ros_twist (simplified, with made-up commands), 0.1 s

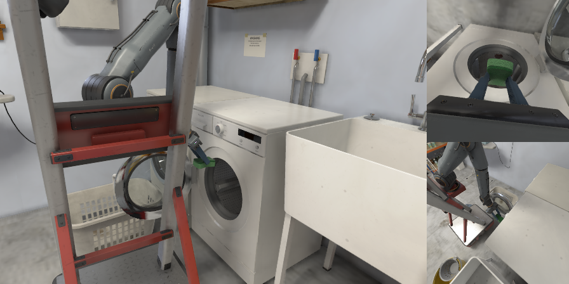R 222 -443 637, 4 -57 -82, 100 8 0, 46. Camera -903 177 1167, 81 -49 -32, -50 -86 3

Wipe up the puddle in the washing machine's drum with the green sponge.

twist: {linear: {x: 0.015, y: -0.098, z: -0.152}, angular: {x: 0.00, y: 0.00, z: 0.00}}
gripper: {position: 0.044}
